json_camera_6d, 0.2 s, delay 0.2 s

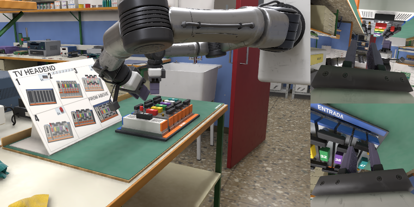R -3 -58 1377, 0 97 25, -7 -25 97, 28. L -47 -33 1033, 52 48 70, -73 -17 66, 26. Base. Camera 417, -1 -97 -25
{"right": {"position": [-0.003, -0.058, 1.377], "rotation": [-0.997, 0.019, -0.068, -0.071, -0.251, 0.965], "gripper": 0.028}, "left": {"position": [-0.047, -0.033, 1.033], "rotation": [-0.435, 0.860, -0.267, -0.735, -0.168, 0.657], "gripper": 0.026}, "base": [0.000, 0.000, 0.000]}

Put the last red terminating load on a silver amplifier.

{"right": {"position": [0.022, -0.071, 1.471], "rotation": [-0.925, 0.101, -0.366, -0.379, -0.228, 0.897], "gripper": 0.028}, "left": {"position": [-0.047, -0.034, 1.033], "rotation": [-0.435, 0.860, -0.267, -0.734, -0.167, 0.658], "gripper": 0.026}, "base": [0.000, 0.000, 0.000]}
